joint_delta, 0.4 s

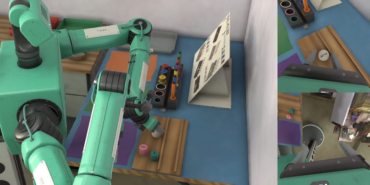R joints 117 77 -71 138 -45 115 -107, 277 -326 334, -8 0 -100, -1 -100 0, 110. L joints 91 11 -110 118 56 -101 139, 491 28 50, 54 30 -79, 49 -87 0, 51. Torso joints 559. Base. Camera 209 -1170 1158, 14 78 -60, 99 -17 0

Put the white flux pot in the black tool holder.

L489499490494486506503500
